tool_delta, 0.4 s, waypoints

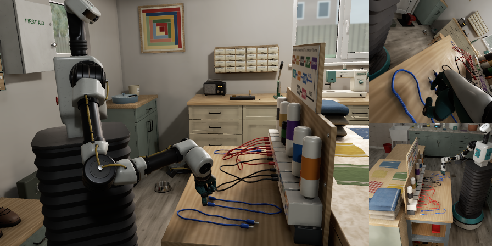R 57 543 1050, 17 99 -4, 2 3 100, 10, tips 17 29 106, 18 64 108, 6 44 74, -10 40 66, -22 39 59. Base. Camera 593, -1 22 98, 100 4 0

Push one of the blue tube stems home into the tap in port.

R404459515516474536493t500506498i501493497m500500500r500500499l500500500
